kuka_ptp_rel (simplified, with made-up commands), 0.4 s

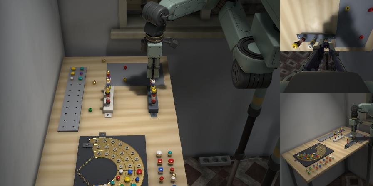R joints 90 105 -71 127 -66 95 -139, 551 -132 908, 0 0 -100, 0 -100 0, 13. Torso joints 581. Camera 652 953 1731, -4 -76 -65, -100 3 2

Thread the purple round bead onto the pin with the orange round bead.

PTP_REL {A1 -0.06, A2 -0.54, A3 -0.98, A4 0.55, A5 -0.99, A6 -0.57, A7 0.23}
GRIP(0.2)
